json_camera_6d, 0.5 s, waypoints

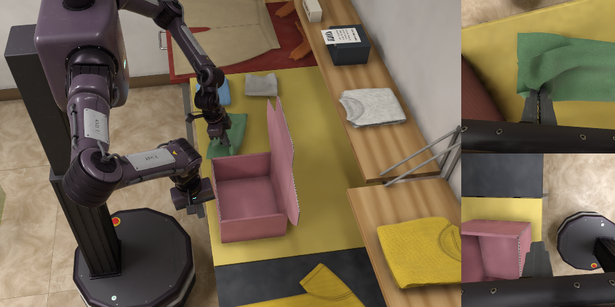R -86 169 1443, 18 63 75, -96 29 -2, 0. L -17 -41 1812, 29 65 70, 15 -76 64, 2. Base. Camera 1397, -1 -66 -75
{"right": {"position": [-0.086, 0.169, 1.443], "rotation": [0.233, 0.717, -0.657, -0.957, 0.291, -0.021], "gripper": 0.000}, "left": {"position": [-0.017, -0.041, 1.812], "rotation": [-0.943, 0.081, 0.322, 0.152, -0.756, 0.637], "gripper": 0.002}, "base": [0.000, 0.000, 0.000]}

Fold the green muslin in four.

{"right": {"position": [-0.086, 0.169, 1.443], "rotation": [0.233, 0.717, -0.657, -0.957, 0.291, -0.021], "gripper": 0.000}, "left": {"position": [-0.017, -0.034, 1.816], "rotation": [-0.943, 0.081, 0.322, 0.152, -0.756, 0.637], "gripper": 0.000}, "base": [0.000, 0.000, 0.000]}
